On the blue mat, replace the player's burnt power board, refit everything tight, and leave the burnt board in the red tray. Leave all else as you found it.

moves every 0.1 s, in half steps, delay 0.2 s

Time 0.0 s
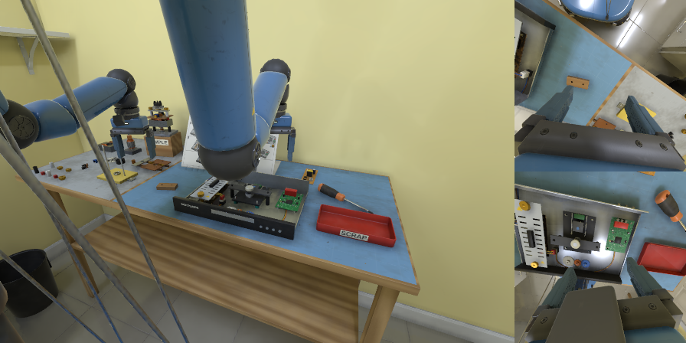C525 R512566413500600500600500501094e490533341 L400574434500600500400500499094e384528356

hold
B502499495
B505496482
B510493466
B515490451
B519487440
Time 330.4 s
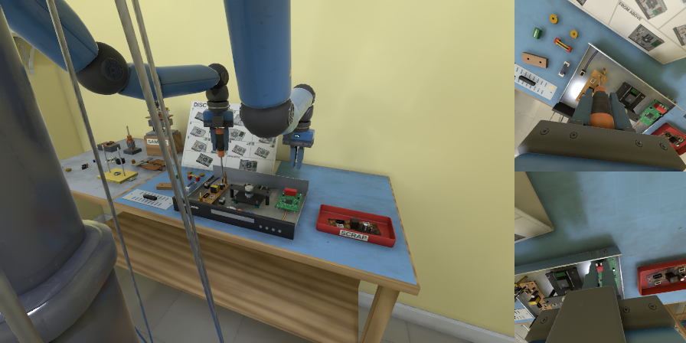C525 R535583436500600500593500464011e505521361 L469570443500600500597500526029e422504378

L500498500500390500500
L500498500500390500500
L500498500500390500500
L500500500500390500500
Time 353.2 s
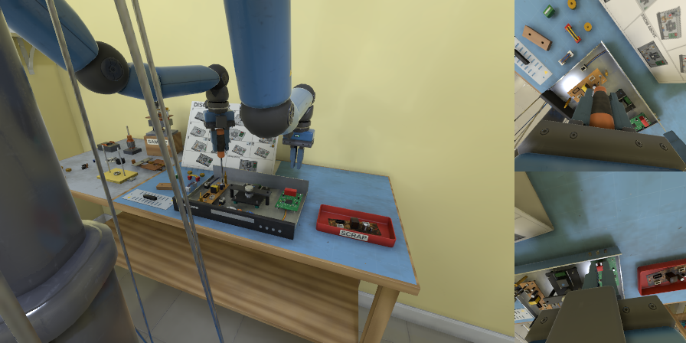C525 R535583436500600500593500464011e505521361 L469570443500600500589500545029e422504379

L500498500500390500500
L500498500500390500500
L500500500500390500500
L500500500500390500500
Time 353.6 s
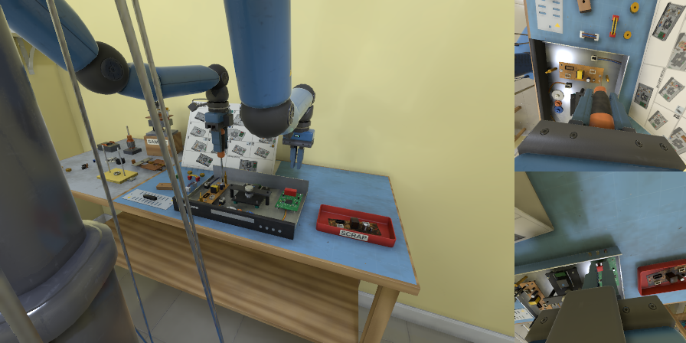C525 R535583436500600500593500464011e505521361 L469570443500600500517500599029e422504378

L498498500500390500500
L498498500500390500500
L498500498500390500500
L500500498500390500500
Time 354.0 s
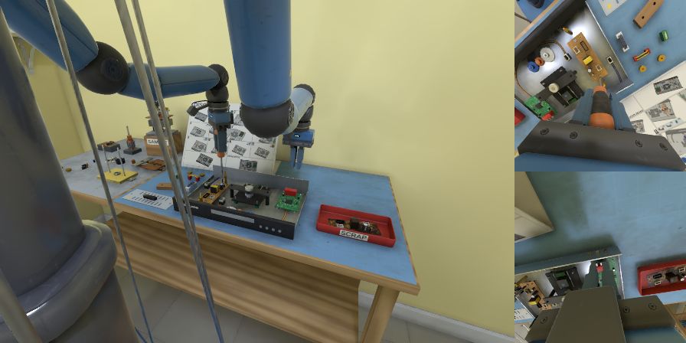C525 R535583436500600500593500464011e505521361 L469570443500600500447500585029e422504378

L500498498500392500500
L500498500500390500500
L500498500500390500500
L500498500500390500500
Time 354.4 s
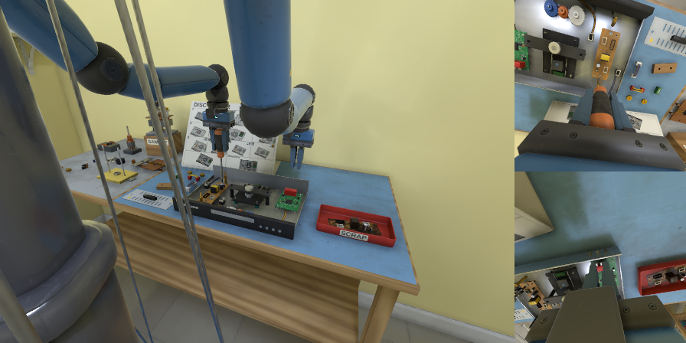C525 R535583436500600500593500464011e505521361 L469570443500600500402500518029e422504378

L500500500500390500500
L500500500500390500500
L500498498500390500500
L500498498500390500500
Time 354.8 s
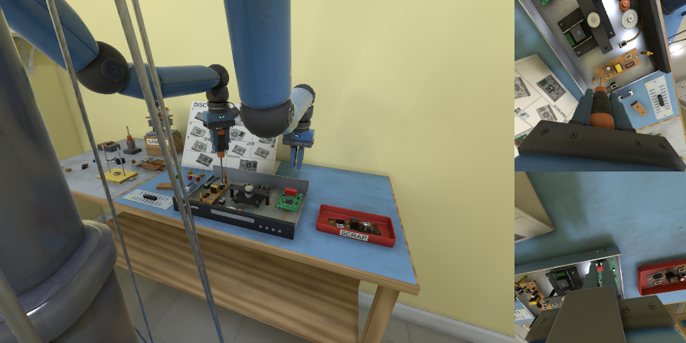C525 R535583436500600500593500464011e505521361 L469570443500600500427500431029e423504379

L500502498502398500500
L500508500502438500500
L498516500500478500500
hold
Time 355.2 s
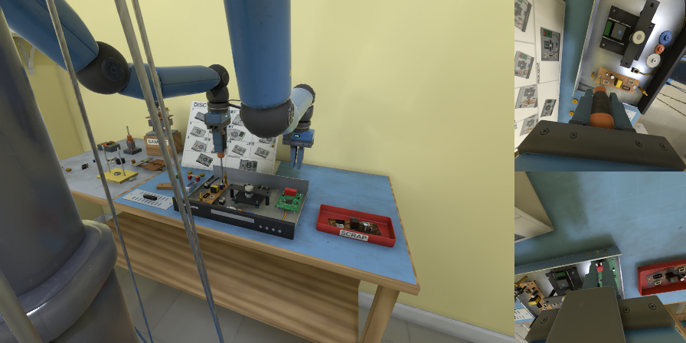C525 R535583436500600500593500464011e505521361 L469571443500600500484500401029e423504378

L498510498
hold
hold
L498510500500544500500
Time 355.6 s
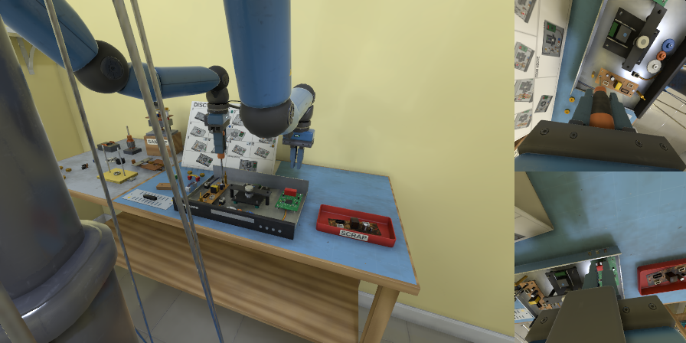C525 R535583436500600500593500464011e505521361 L469571443500600500489500401029e423504379

L498510500500588500500
L498510500500602500500
L498510500500604500500
L498510500500604500500
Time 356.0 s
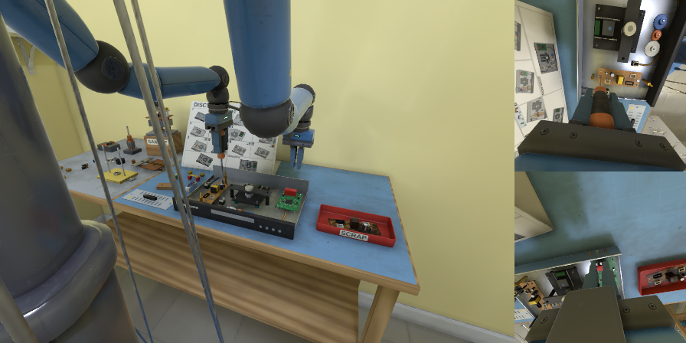C525 R535583436500600500593500464011e505521361 L469571443500600500442500419029e423504379

L498510500500606500500
L498510500500606500500
L498510500500604500500
L498510500500604500500
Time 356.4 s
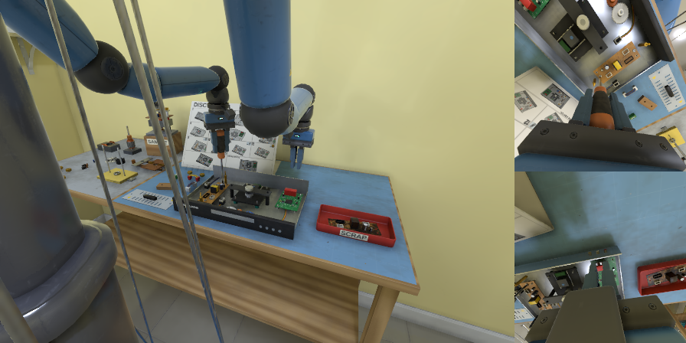C525 R535583436500600500593500464011e505521361 L469571443500600500404500473029e423504379

L498510500500606500500
L498512500500606500500
L500508500500604500500
L500508500502604500500
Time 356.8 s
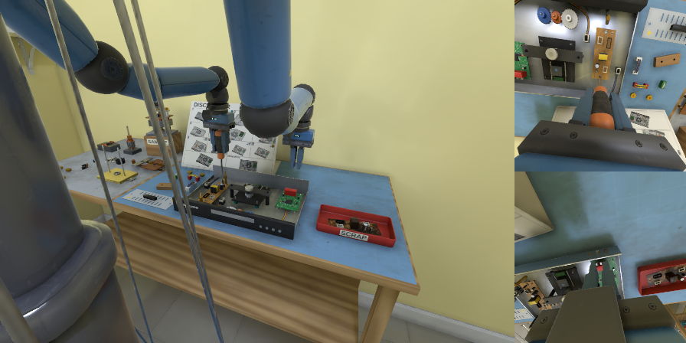C525 R535583436500600500593500464011e505521361 L469572443500600500413500549029e422504379

L500508500502606500500
L500508500500606500500
L500508500500606500500
L500508500500608500500
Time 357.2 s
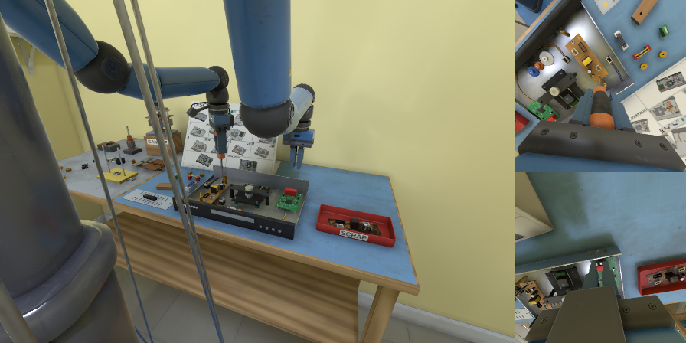C525 R535583436500600500593500464011e505521361 L469572443500600500471500596029e423504379

L500508500500604498500
L498508500500580498500
L500510500502554498500
L500510498502542500500
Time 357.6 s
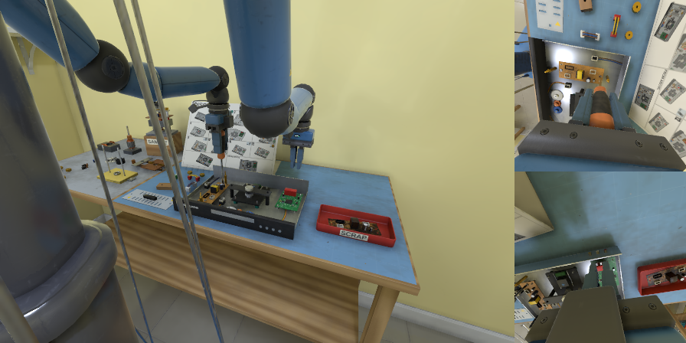C525 R535583436500600500593500464011e505521361 L469572443500600499542501591029e423503379

L500510500502540500500
L500510500500542500500
L500500502500496500500
hold
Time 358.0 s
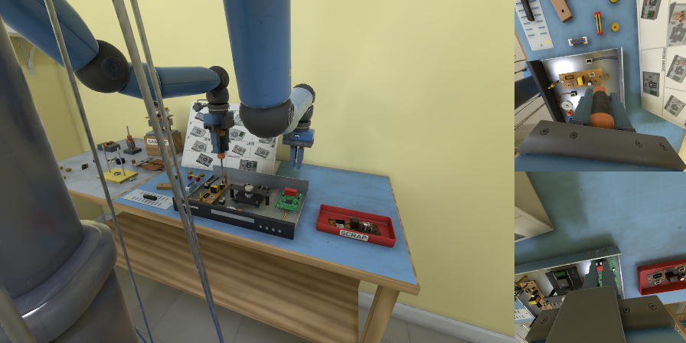C525 R535583436500600500593500464011e505521361 L469572443500600500565500576030e423503379

hold
hold
hold
L502504500502536500500
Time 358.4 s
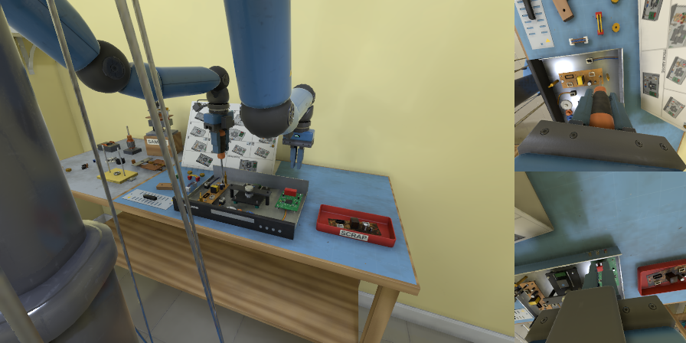C525 R535583436500600500593500464011e505521361 L469572443500600499561501579029e423503379

L502506500500564500500
L500506500500548500500
L500506500
hold
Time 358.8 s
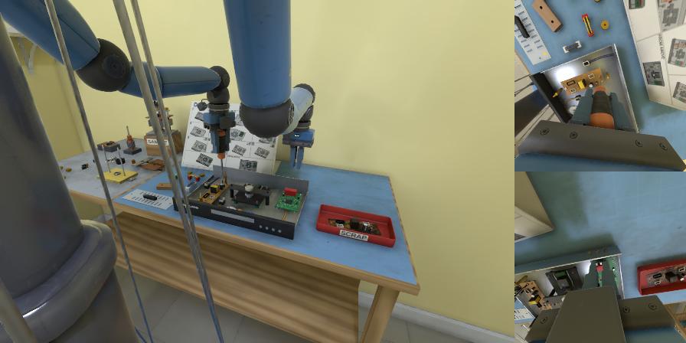C525 R535583436500600500593500464011e505521361 L469572443499600499580501560030e423503379

hold
R472486506503508513535 L500504500500502498500
R438472513504516528500 L500500500500496498500
R409458521505524542500 L500490498500492500500
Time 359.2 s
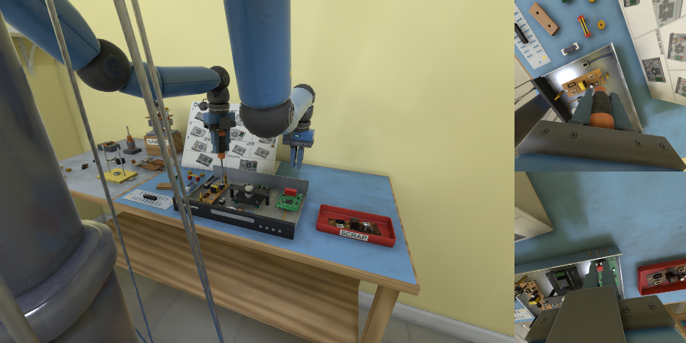C525 R534582436499600500593501463011e505521361 L469572443499600499581501559030e423503379

R390446527506530555500 L500472498500492500500
R379438526503532560500 L500452500500494500500
R375436526499532561500 L500442500502498498500
R375434526496530563500 L498450498510504492500
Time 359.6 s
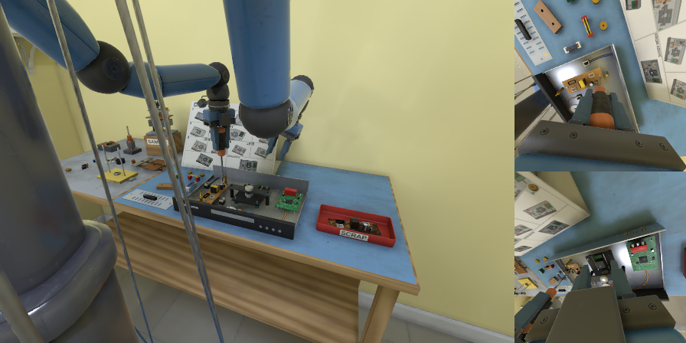C525 R513573441466594508578532447045e505521361 L470568443500600499578501563029e423504379

R382436525494526562500 L495470493521510486500
R403446520495520552500 L492492490536518477500
R427458515495516540500 L490504488550524470500
R459476507497508524500 L490498488560528468500
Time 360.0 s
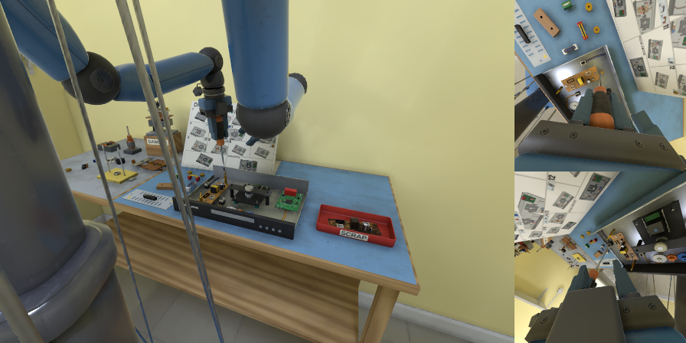C525 R487559446432571515545558432046e503522361 L469559442508599511580487558029e419508374

R485490501 L492484488566532470500
L502480500571534477500
L513484517571532483500
L523498528560526489500
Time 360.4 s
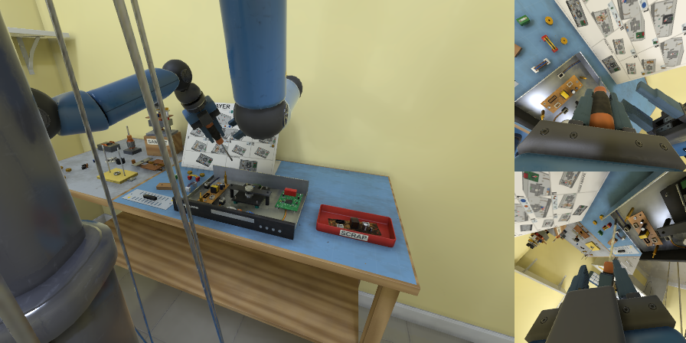C525 R480554447423561518533562428046e503522360 L467557440535580548583449524029e402522351

L522510530542518495500
L514510520523510499500
hold
hold
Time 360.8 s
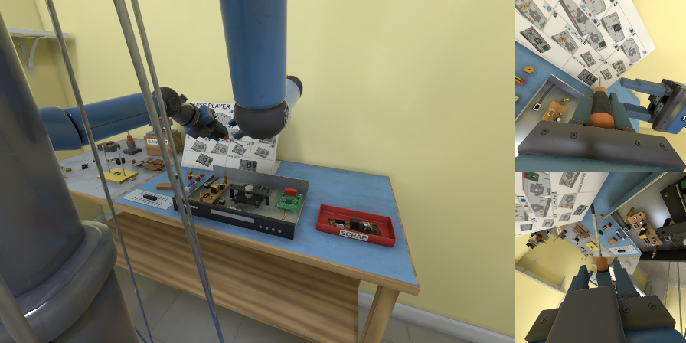C525 R480555447423561518533562429046e503522360 L471558445550554568580442486029e395524341

hold
hold
hold
L502500502
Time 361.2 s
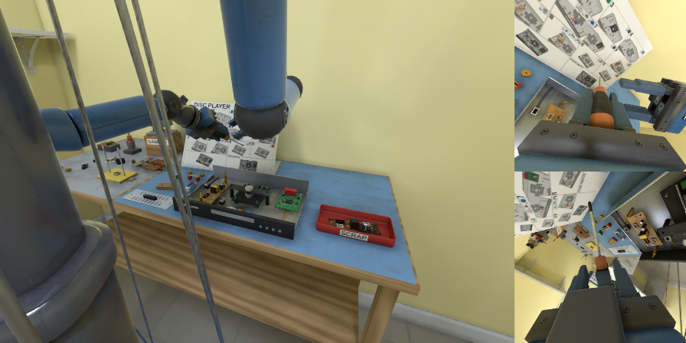C525 R480555447423561518533562429046e503522360 L472557445550553568580442486029e395524341

L502502502
hold
hold
hold
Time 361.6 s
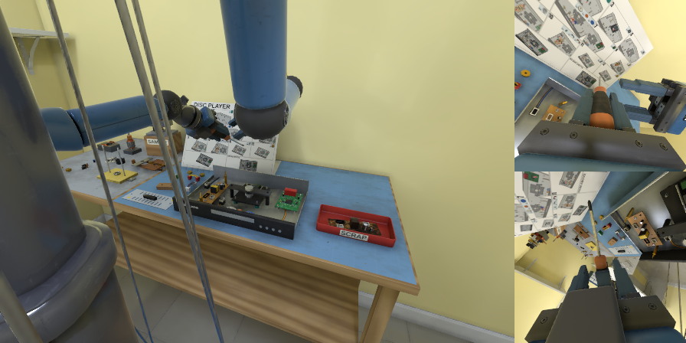C525 R480555447423561518533562429046e503522360 L472558446550553568580442486029e395524341

hold
hold
hold
R491508502498502500500
R481518504
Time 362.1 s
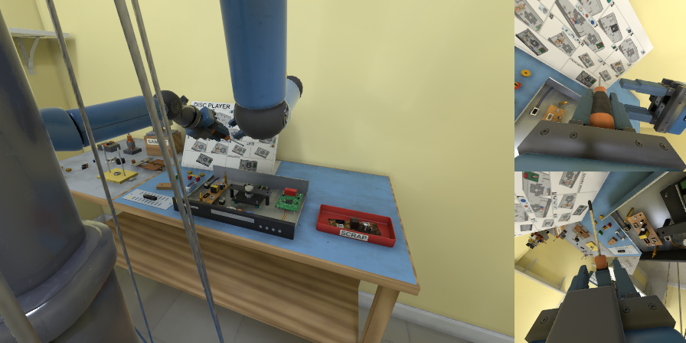C525 R480555447423561518533562429046e503522360 L472558446550553568580442486029e395524341

R470526508500502500500
R465528509
R472522506
R483514504
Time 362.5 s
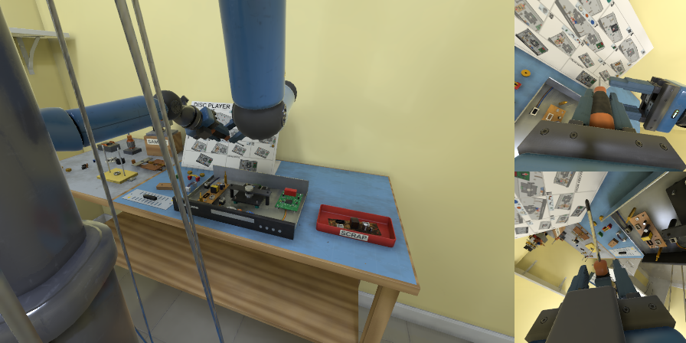C525 R475559449423561518532561428046e502522360 L472558446550553568580442486029e395524341

R491506502
hold
hold
R500500500500500500476
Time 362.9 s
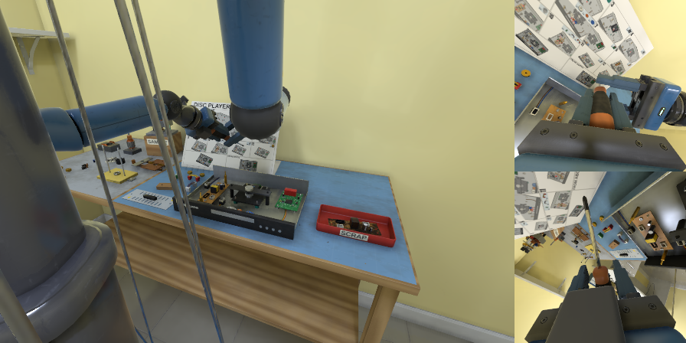C525 R472562449423561518532561428046e501522360 L472558446550553568580442486029e395524341

R500500500
hold
hold
hold
hold
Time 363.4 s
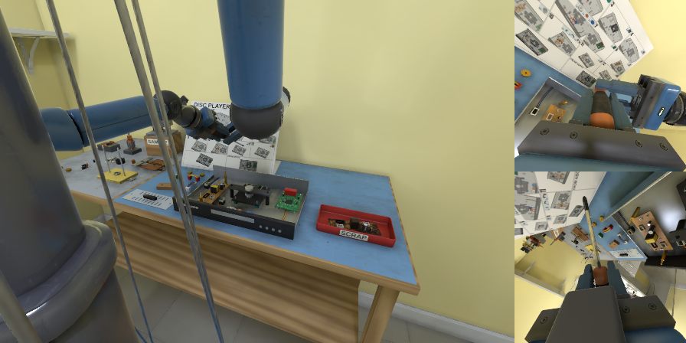C525 R472562450423562518532561428026e501522361 L472558446550553568580442486029e395524341

R500498498500500500495
hold
hold
L500500500500500500527
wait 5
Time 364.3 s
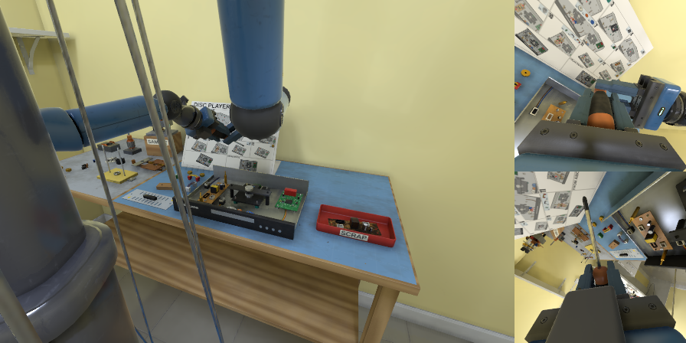C525 R472562449423562518532561428026e501522360 L472558446550553568580442486048e395524341

L497498497
L487486485
L476474468
R500498500 L465462453
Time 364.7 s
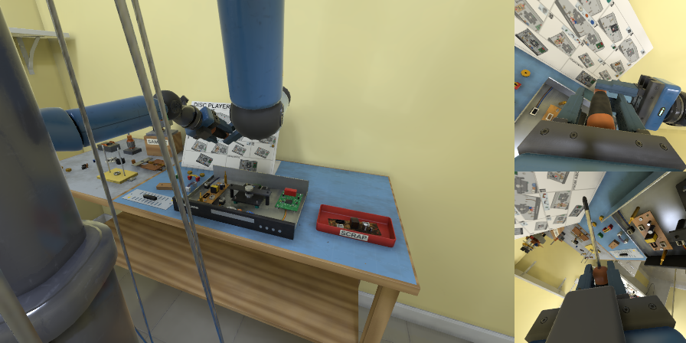C525 R472562449423562518532561428026e501522360 L472558446550553568580442486056e395524341

R505496497498502500500 L453454443
R526494492489508495500 L438450447
R552494485480516489500 L423446458
R584504480470524485500 L414440483
